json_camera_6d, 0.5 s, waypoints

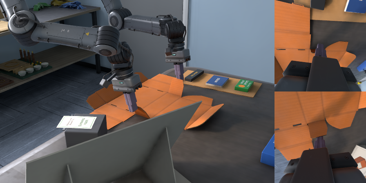R -15 58 1224, 23 91 35, 77 5 -63, 0. L 184 -58 1458, 14 96 25, 77 5 -64, 0. Base. Camera 631, -3 -91 -42
{"right": {"position": [-0.015, 0.058, 1.224], "rotation": [0.590, -0.415, 0.692, 0.774, 0.048, -0.631], "gripper": 0.000}, "left": {"position": [0.184, -0.058, 1.458], "rotation": [0.621, -0.284, 0.730, 0.770, 0.050, -0.635], "gripper": 0.000}, "base": [0.000, 0.000, 0.000]}

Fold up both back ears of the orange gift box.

{"right": {"position": [0.017, 0.036, 1.259], "rotation": [0.481, -0.660, 0.578, 0.758, -0.019, -0.652], "gripper": 0.000}, "left": {"position": [0.153, -0.042, 1.419], "rotation": [0.649, -0.002, 0.761, 0.760, -0.024, -0.649], "gripper": 0.000}, "base": [0.000, 0.000, 0.000]}
